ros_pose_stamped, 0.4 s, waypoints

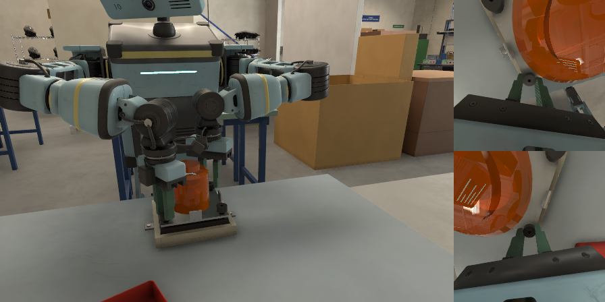R 519 -65 73, 0 0 -100, 89 46 0, 23. L 393 65 73, -1 0 -100, -59 -81 0, 24. Base. Camera 1122 -93 404, -91 26 -31, 28 96 -1
right_pose: {position: {x: 0.5188, y: -0.0653, z: 0.0730}, orientation: {x: -0.517, y: -0.856, z: 0.000, w: 0.002}}
right_gripper: {position: 0.0232}
left_pose: {position: {x: 0.3929, y: 0.0650, z: 0.0729}, orientation: {x: -0.950, y: 0.311, z: 0.004, w: 0.001}}
left_gripper: {position: 0.0244}
base: {forward: 0.0000, left: 0.0000, turn_left: 0.000}

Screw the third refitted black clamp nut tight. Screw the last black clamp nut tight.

right_pose: {position: {x: 0.5188, y: -0.0663, z: 0.0730}, orientation: {x: -0.847, y: -0.531, z: 0.001, w: -0.001}}
right_gripper: {position: 0.0002}
left_pose: {position: {x: 0.3931, y: 0.0653, z: 0.0718}, orientation: {x: -0.710, y: 0.705, z: 0.000, w: -0.002}}
left_gripper: {position: 0.0000}
base: {forward: -0.0001, left: 0.0000, turn_left: 0.000}
